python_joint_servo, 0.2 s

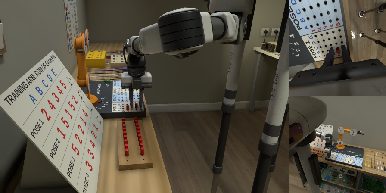R joints -56 95 106 139 99 75 6, 542 -66 42, 0 -1 -100, -100 0 0, 24. Torso joints 659. Camera 610 815 430, -11 -92 -37, -99 11 1
arm.servo_j([-0.971, 1.657, 1.855, 2.431, 1.732, 1.312, 0.104])
arm.gripper.move(0.024)
torso.move(0.659)

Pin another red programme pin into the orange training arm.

arm.servo_j([-0.977, 1.673, 1.823, 2.438, 1.699, 1.321, 0.107])
